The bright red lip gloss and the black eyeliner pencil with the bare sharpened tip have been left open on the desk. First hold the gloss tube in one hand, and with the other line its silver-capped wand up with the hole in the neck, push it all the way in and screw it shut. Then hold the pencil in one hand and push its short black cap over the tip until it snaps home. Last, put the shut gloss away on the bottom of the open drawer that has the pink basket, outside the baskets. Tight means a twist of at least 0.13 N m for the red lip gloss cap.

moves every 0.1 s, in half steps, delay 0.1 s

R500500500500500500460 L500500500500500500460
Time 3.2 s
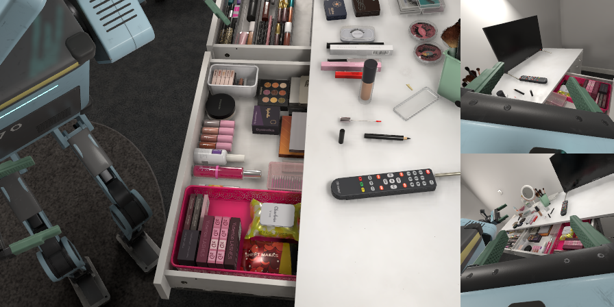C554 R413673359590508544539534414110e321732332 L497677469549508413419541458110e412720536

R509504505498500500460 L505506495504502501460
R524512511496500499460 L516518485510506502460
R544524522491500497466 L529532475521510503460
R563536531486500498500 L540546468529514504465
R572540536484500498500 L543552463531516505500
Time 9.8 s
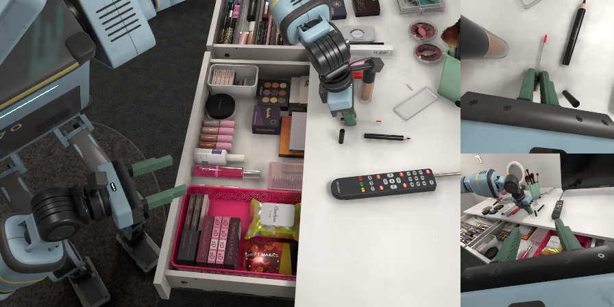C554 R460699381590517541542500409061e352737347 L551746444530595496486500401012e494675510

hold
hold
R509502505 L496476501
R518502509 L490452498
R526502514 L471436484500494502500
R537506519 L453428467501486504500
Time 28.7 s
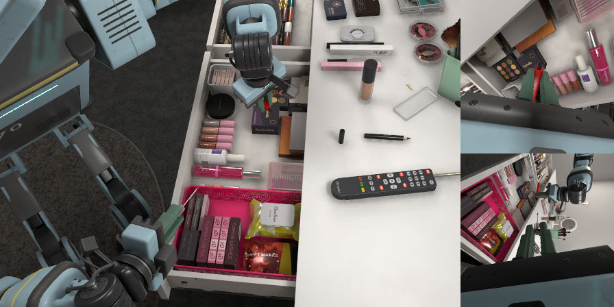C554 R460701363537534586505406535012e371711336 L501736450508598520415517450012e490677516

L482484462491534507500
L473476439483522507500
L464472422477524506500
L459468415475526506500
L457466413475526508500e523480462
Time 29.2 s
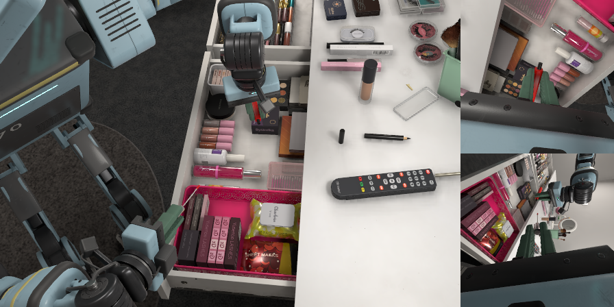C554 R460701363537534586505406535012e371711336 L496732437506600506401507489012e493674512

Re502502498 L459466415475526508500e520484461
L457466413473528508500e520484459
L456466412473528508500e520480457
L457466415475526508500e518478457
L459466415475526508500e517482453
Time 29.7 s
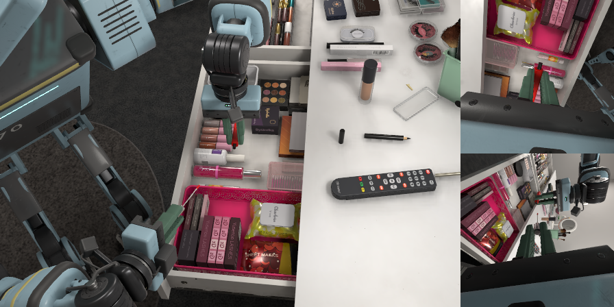C554 R460701363537534586505406535012e371711336 L484722413498598481401501514012e499669500

L460466419477526506500
L466472432482522505500
L474476445488516504500
L479482457494512503500
L485486468498510500500
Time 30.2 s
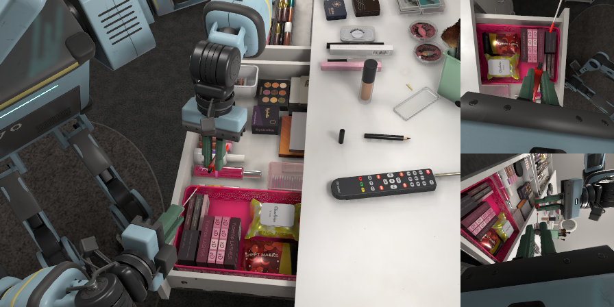C554 R460702363537534586505406535012e371711336 L473713392486593465407500536012e504663484

L491492483498506500500
hold
hold
R501502510498500500500
R503504518
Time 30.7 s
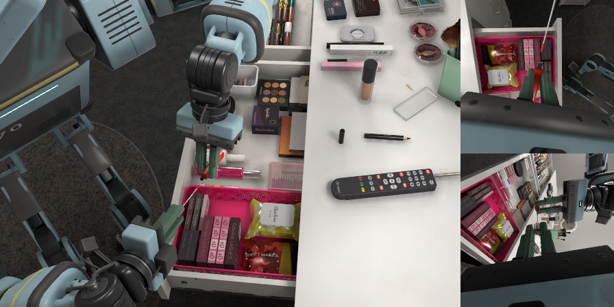C554 R460701363537534586505406535012e371711336 L472712389485592465408500539012e504662482

R505504519
R506504515
R506506513
R506506515
R510508525
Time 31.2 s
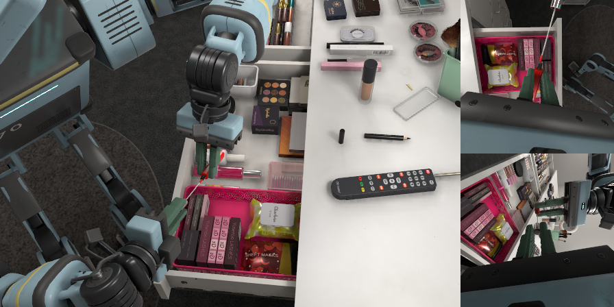C554 R461703368537535586505407536012e372712337 L472712389485592465408500539012e504662482

R513512534498500502500
R516516540
R518518542500500500500
R516516538
R513514530
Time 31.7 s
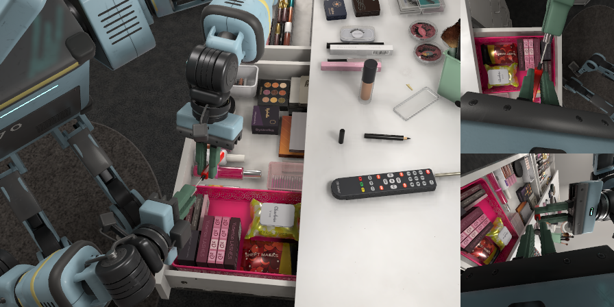C554 R465707378536536586506407536012e375715342 L472712389485592465408500539012e504662482

R509506517
R503502506
hold
hold
R500502502
R503502504
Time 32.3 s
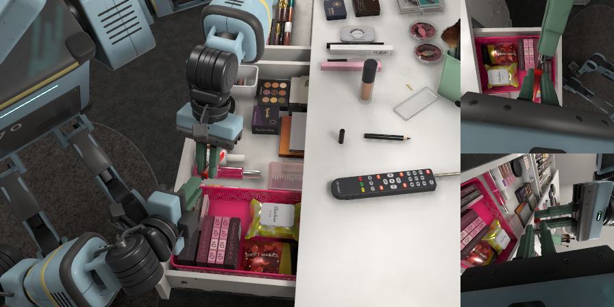C554 R467708381537536586506407536012e375716344 L472712389485592465408500539012e504662482

R503502506
R503504506
R503504508
R503504508
R505504509
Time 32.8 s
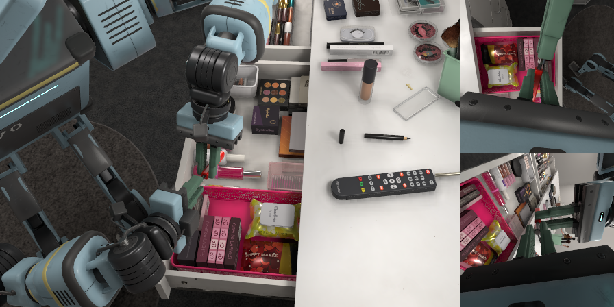C554 R467709383537536586506407536012e376716344 L472712389485593465408500539012e504662482

R505504509
R503502510
hold
hold
R500500502
R499496496
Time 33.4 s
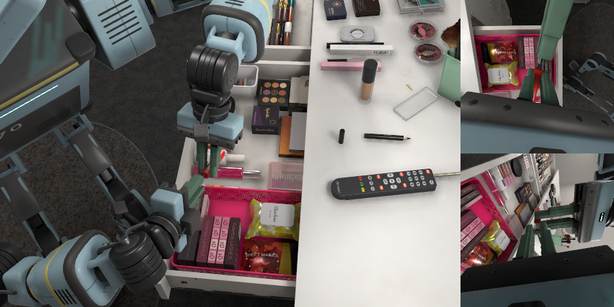C554 R468709383537536586506407536012e376716344 L472713390485593466408500539012e504662482

R499496494
R499498494
hold
R500498498
hold
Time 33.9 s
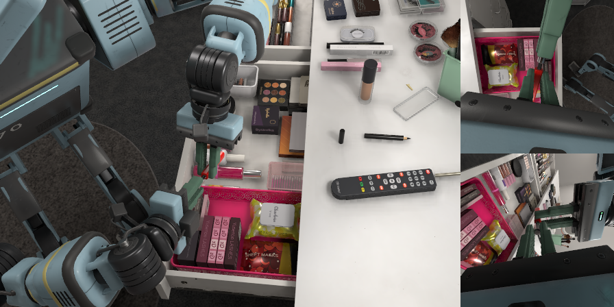C554 R467709382536536586506407536012e376715344 L472712389485592465408500539012e504662482

hold
R500500502
hold
R503502504
R503504506
R503504508
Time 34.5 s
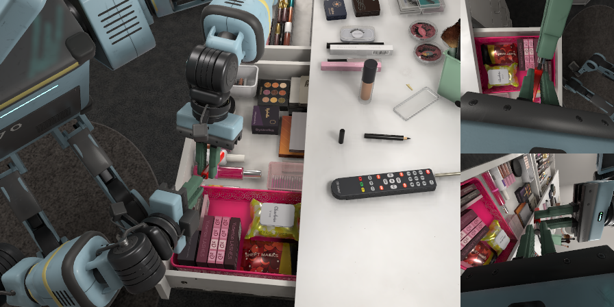C554 R467709382536536586506407536012e376715344 L472712389485592465408500539012e504662482

R503502508
R503502506
R503502506
hold
hold
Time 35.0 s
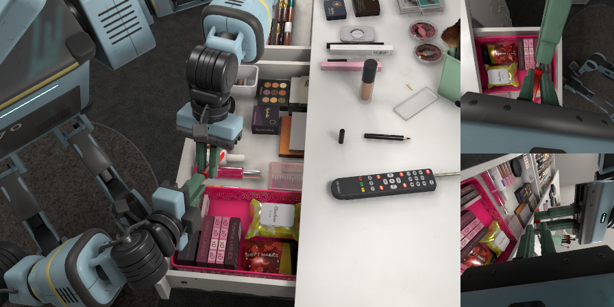C554 R468709384536536586506407536012e376716345 L472712389485593465408500539012e504662482

R502500502516516538500
R502500502534532576500
R500500502540538591500
R500500502540538591500e500502500
R500500502540538593500
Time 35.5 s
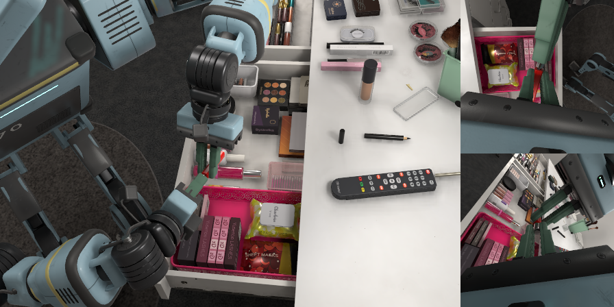C554 R468709384536535586567425503012e376715344 L472712389485593465408500539012e504662482

R500502502538538591500
R500502500538538591500
R500502500540538591500
R500502502540538591500
R500502502538536593500
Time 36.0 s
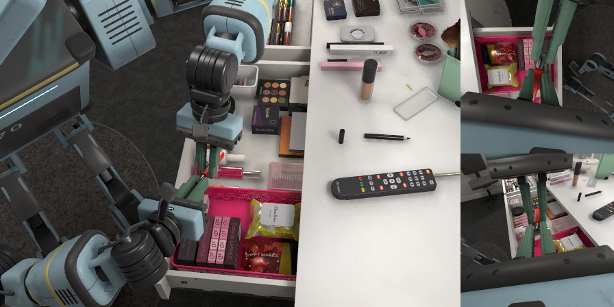C554 R468709384537535586592498461012e375714343 L472712389485593465408500539012e504662482

R500500502538536593500
R500500502538538593500
R500500500540538591500
R500500500540538591500e499498496
R500502502540536593500
